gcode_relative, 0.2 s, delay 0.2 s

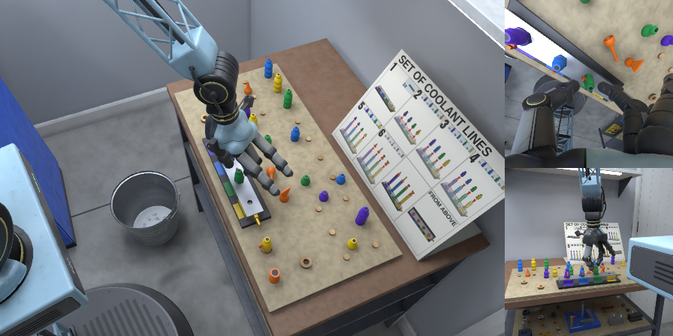R 582 56 104, 7 -12 -99, 42 -90 14, 32, tips 0 -29 176, 30 125 157, 0 26 178, -30 125 157. Base. Camera 298 -450 957, 30 47 -83, 84 -54 0

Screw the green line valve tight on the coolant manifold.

G91 G1 X-0.2 Y-0.9 Z0.3 A-0.3 B0.1 C15.8 S32.1
